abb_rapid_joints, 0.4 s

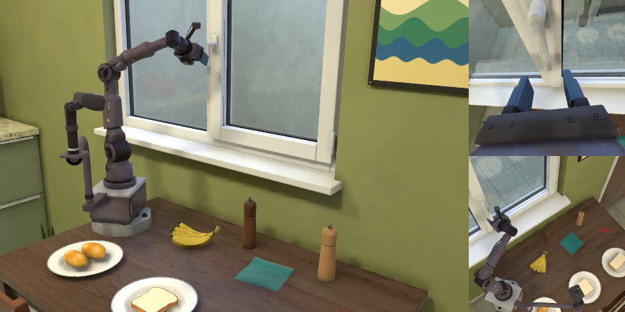R joints 35 -14 22 82 67 90 -67, 294 138 664, 33 83 -44, 93 -37 0, 51. Camera 680 -1630 802, -13 95 -28, 99 14 2
MoveAbsJ [34.8,-13.8,22.4,82.0,67.4,89.9,-66.9], vmax, fine, tool0;
g_MoveTo 51.1;

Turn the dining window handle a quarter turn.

MoveAbsJ [34.5,-13.8,22.5,81.3,67.8,90.1,-66.2], vmax, fine, tool0;
g_MoveTo 50.5;
